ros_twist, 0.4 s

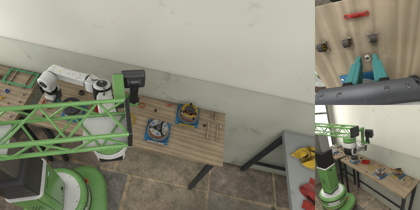R 0 489 29, 0 0 -100, 34 94 0, 26. Base. Camera 374 -378 1313, 16 52 -84, 98 -15 10

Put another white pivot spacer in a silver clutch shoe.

twist: {linear: {x: 0.000, y: 0.001, z: -0.029}, angular: {x: 0.00, y: 0.00, z: 0.00}}
gripper: {position: 0.026}
cmd_vel: {linear: {x: 0.000, y: 0.000}, angular: {z: 0.000}}
